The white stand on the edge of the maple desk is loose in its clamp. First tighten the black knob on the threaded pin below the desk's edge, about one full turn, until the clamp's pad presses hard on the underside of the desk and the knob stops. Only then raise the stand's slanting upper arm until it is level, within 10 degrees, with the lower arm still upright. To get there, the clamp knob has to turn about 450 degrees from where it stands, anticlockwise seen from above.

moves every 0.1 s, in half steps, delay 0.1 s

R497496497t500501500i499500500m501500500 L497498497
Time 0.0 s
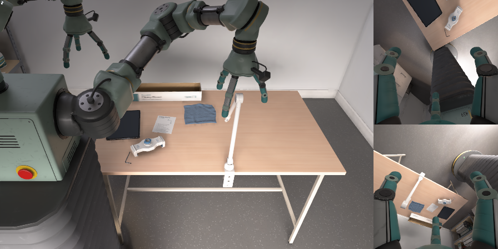C539 R536613422500600500400500498142t500418647i571541647m429541647e485573465 L406613491500600500600500502142t500582647i571459647m429459647e339564470

R500502500491496495500t500502501i497498501m503498501
R504508506478492485500t500507502i491495503m509495503
R510516512461486477500t500503501i498499501m502499501
R513520517451484471500t500510503i488493504m512493504
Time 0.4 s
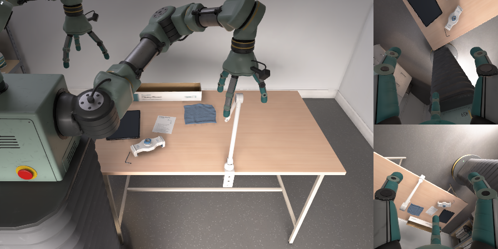C539 R537614422504600493400504496137t500422648i566538648m434538648e484576466 L406613491500600500600500502142t500582647i571459647m429459647e339564470

R514522520441480468500t500500498i501500498m499500498
R516526521438478465500t500501498i500500498m500500498
R515526516435476463500t500504498i500500497m500500497
R516526514432474465500t500506501i493496501m507496501e464706493
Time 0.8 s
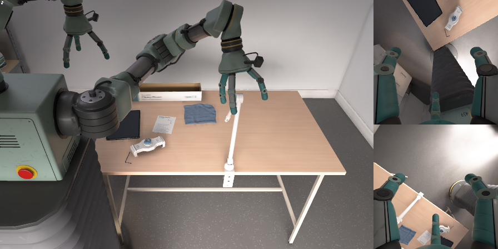C539 R540618425525590463404519481132t500425647i563537648m437537648e477600475 L406614491500600500600500502142t500582647i571459647m429459647e339564470

R514524514431472466500t500502500i499500499m501500499e470704472
R515522512431472468500t500504499i497499499m503499499
R513520511431472468500t500509499i494496499m506496499
R509516510430472470500i492495499m508495499
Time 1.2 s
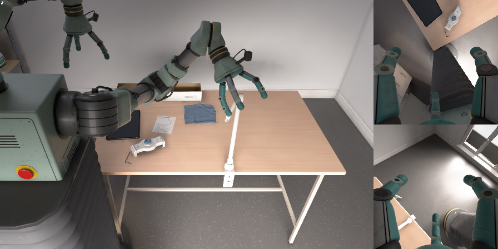C539 R544621427548563438413524457121t500432647i559534647m441534647e472634472 L406614491500600500600500502142t500582647i571459647m429459647e339564470

R506514506430470470500t500508500i491494500m509494500
R504514506429470472500t500506500i496498500m504498500
R503514503429470474500t500505500i496498500m504498500
R501514503428470476500t500505500i495498500m505498500e505628353
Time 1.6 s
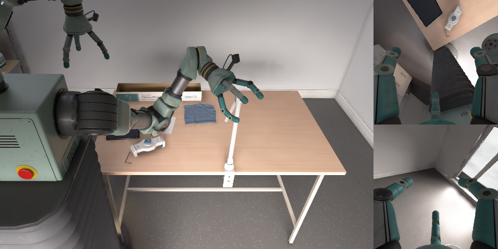C539 R546623429567525430426516435101t500442647i551529647m449529647e470662457 L406613491500600500600500502142t500582647i571459647m429459647e339564470

R497516501428470476500t500507500i490494500m510494500
R496518501427472478500t500508500i491495500m509495500
R493524502427472478500t500507500i490494500m510494500
R492530504427472480500t500506500i495497500m505497500
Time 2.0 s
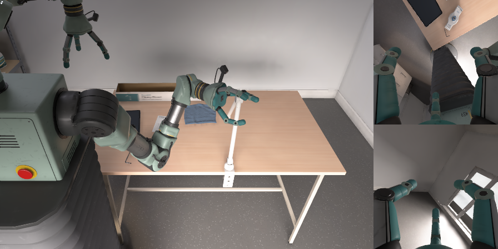C539 R546625430579488440439495421082t500450647i542524647m458524647e470682431 L406613491500600500600500502142t500582647i571459647m429459647e339564470

R489538507427472480500t500510500i495497500m505497500
R486546508427472480500t500511500i495497500m505497500
R486558510427472480500t500512500i490494500m509494500e525508309
R486568514426472481500t500505498i492495498m508495498e529488315
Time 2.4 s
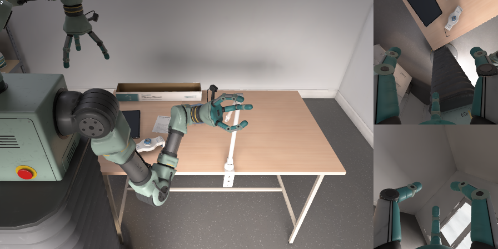C539 R545631432583457465449468420065t500461647i535521647m465521647e472691400 L406613491500600500600500502142t500582647i571459647m429459647e339564470

R485580518424472481500t500513496i481489494m519489494
R485588522425472479500t500502499i498499499m502499499
R484598526427472480500t500509499i491495498m509495498
R485604529428472480500t500496502i506504503m494504503
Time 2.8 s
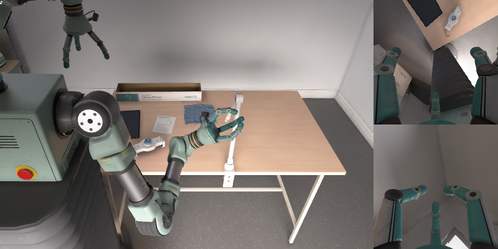C539 R543644436580440501456441433040t500470645i523513644m477513644e477688371 L406613491500600500600500502142t500582647i571459647m429459647e339564470

R485604531434474482500t500497502
R487598529440476483500
R489588526448480485500e540464466
R490578522454482485500
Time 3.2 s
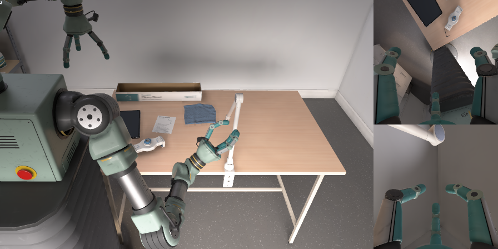C539 R540661443571438535457423452048t500468647i527516646m473516646e483681356 L406614491500600500600500502142t500582647i571459647m429459647e339564470

R492556516465486490500i501500500
R495532509
hold
R498500499498500499500
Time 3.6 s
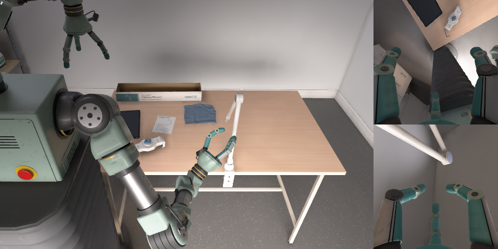C539 R539671446564443551456418463049t500468647i528516646m472516646e488676353 L406614491500600500600500502142t500582647i571459647m429459647e339564470

hold
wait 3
R497494497
R495492496
hold
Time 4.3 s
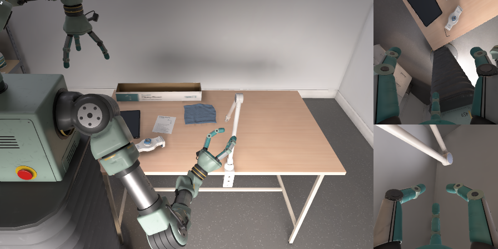C539 R539671446564443551456418464049t500468647i528516646m472516646e488676353 L406614491500600500600500502142t500582647i571459647m429459647e339564470

R497494497
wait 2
R499498497
R499502497e503506503 L497504497e504508501
R499510497e503514503 L497510497e502514501
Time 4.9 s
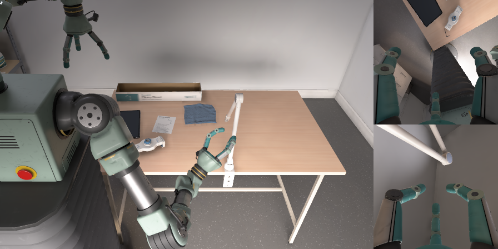C539 R539671446564443551456418464049t500468647i528516646m472516646e488676352 L406614491500600500600500502142t500582647i571459647m429459647e339564470

R498520499e501524503 L497520497e502524501
R498528499e501532503 L497528497e504532499
R496536499e502542501 L499536497e504540499
R497542497e502548501 L499544497e504550499
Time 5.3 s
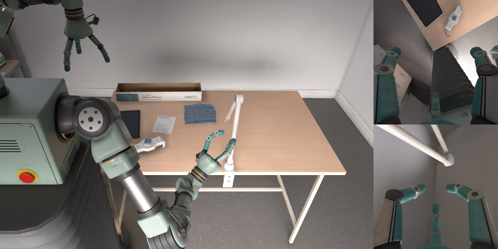C539 R539675446564443551456418464049t500468647i528516646m472516646e488679353 L406617491500600500600500502142t500582647i571459647m429459647e339567470

R497550497e501554503 L499552497e504556501
R499558497e499558504 L497558497e501560503
R499562497e498560506 L497564497e501562504
R498558499e499558504 L497558497e501560503
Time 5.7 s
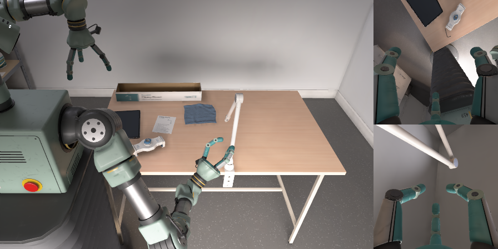C539 R539684446564443551456418464049t500468647i528516646m472516646e488687353 L406627491500600500600500502142t500582647i571459647m429459647e339576470

R498554499e501556504 L497556497e502558501
R498550499e501554503 L497550497e502554501
R499550497e501554503 L497552497e502554501
R497548497e502552501 L497548497e503552499
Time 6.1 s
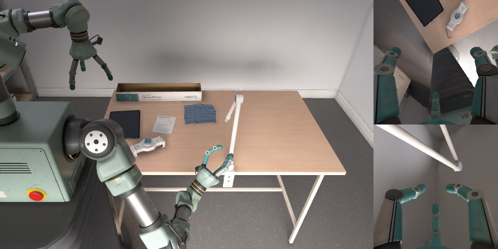C539 R539694446564443551456418464049t500468647i528516646m472516646e488697353 L406637491500600500600500502142t500582647i571459647m429459647e339585470

R497548497e502554501 L497550497e504554499
R496550499e502556501 L498550499e504556499
R498552499e501558503 L498554499e504558501
R498552499e501556503 L499552497e504556499
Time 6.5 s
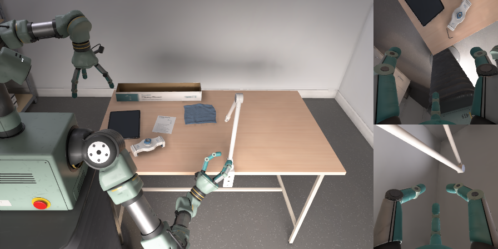C539 R539703446564443551456418464049t500468647i528516646m472516646e488706353 L406645491500600500600500502142t500582647i571459647m429459647e339594470

R499552497e501556503 L497554497e502556501
R499550497e501554503 L497550497e502554501
R499550497e499554502 L497550497e502554501
R499548497e499552502 L499548497e502554501
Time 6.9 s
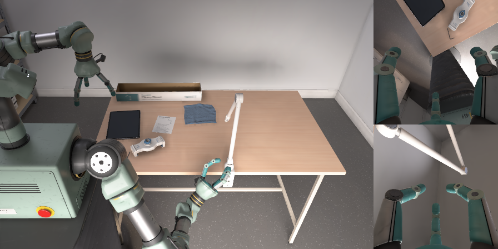C539 R539712446564443551456418464049t500468647i528516646m472516646e488715353 L406655491500600500600500502142t500582647i571459647m429459647e339604470

R498548499e499552502 L499548497e502552501
R498548499e501552503 L499550497e502552501
R498548499e501552503 L497550497e502552501
R499548497e502552501 L497550497e502552501
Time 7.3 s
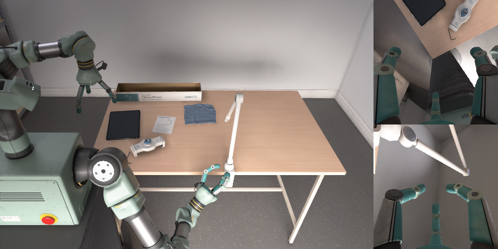C539 R539720446564443551456418464049t500468647i528516646m472516646e488724353 L406663491500600500600500502142t500582647i571459647m429459647e339612470

R499548497e502552501 L497548497e502552501
R499548497e502552501 L498548499e503552499
R498550499e501554503 L498550499e502556501
R498550499e499554502 L498552499e504556501
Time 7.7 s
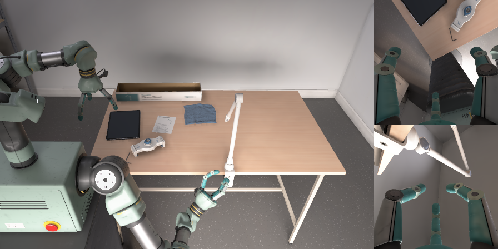C539 R539729446564443551456418464049t500468647i528516646m472516646e488732353 L406672491500600500600500502142t500582647i571459647m429459647e339621470

R498550499e499554502 L499550497e502554501
R499548497e500552500 L497548497e503552499
R499550497e502554501 L497550497e502554501
R499552497e502554501 L497552497e502556501
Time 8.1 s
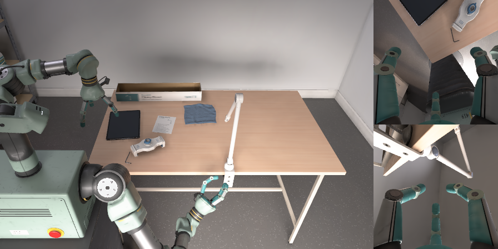C539 R539738446564443551456418464049t500468647i528516646m472516646e488741353 L406680491500600500600500502142t500582647i571459647m429459647e339629470

R498552499e501556503 L499554497e502558501
R498552499e499556502 L499552497e502556501
R498550499e499556502 L499552497e502556501
R498552499e499556502 L499552497e502556501
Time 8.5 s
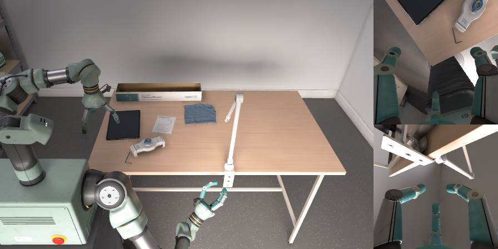C539 R539747446564443551456418464049t500468647i528516646m472516646e488750353 L406690491500600500600500502142t500582647i571459647m429459647e339639470

R498550499e502554501 L499550497e503554499
R499552497e502556501 L498554499e502556501
R499552497e502556501 L498554499e502556501
R499552497e500556500 L496554499e502558501
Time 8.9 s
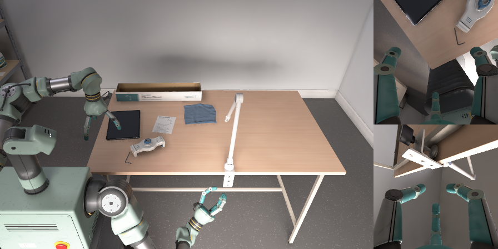C539 R539756446564443551456418464049t500468647i528516646m472516646e488759353 L406699491500600500600500502142t500582647i571459647m429459647e339647470

R498552499e499556502 L497552497e502558501
R498550499e500554500 L497550497e502556501
R498546499e502552501 L499546497e503552499
R498540499e503550497 L499540497e503546497
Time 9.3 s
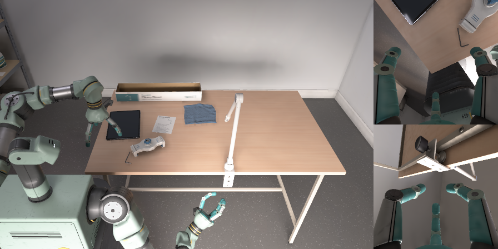C539 R539765446564443551456418464049t500468647i528516646m472516646e488768353 L406708491500600500600500502142t500582647i571459647m429459647e339657470

R499530497e503542497 L499532497e504538495
R499522497e503530499 L499522497e503528497
R501512498e502518501 L498514499e503518499
hold
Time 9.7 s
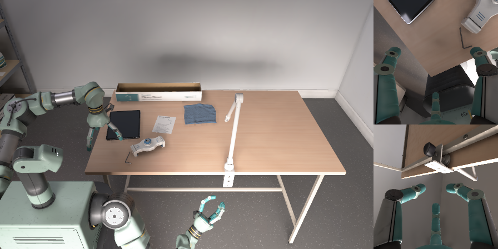C539 R539770446564443551456418464049t500468647i528516646m472516646e488776352 L406713490500600500600500502142t500582647i571459647m429459647e339663470

L498502499
R498498499
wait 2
R498502499 L499502497
R498512499e499516502 L499514497e502518501
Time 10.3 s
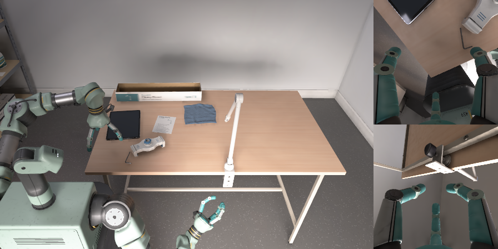C539 R539771446564443551456418464049t500468647i528516646m472516646e488776352 L406714491500600500600500502142t500582647i571459647m429459647e339664470

R499530497e502532501 L499530497e502536501
R499546497e500548500 L498548499e502552501
R499552497e502554501 L498552499e502556501
R498546499e502550501 L498546499e503550499
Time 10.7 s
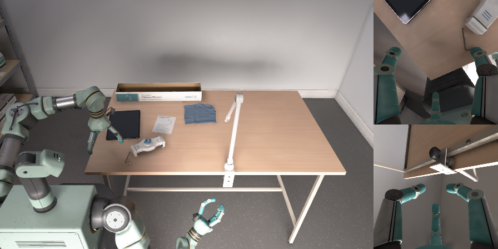C539 R539776446564443551456418464049t500468647i528516646m472516646e488781352 L406719491500600500600500502142t500582647i571459647m429459647e339669470

R498530499e502536501 L497530497e503536499
Re500518500
hold
hold
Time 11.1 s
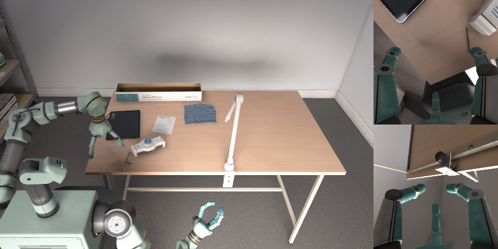C539 R539782446564443551456418464049t500468647i528516646m472516646e488787352 L406724491500600500600500502142t500582647i571459647m429459647e339675470

hold
hold
hold
R499494519492510504500
R499492542487522506500
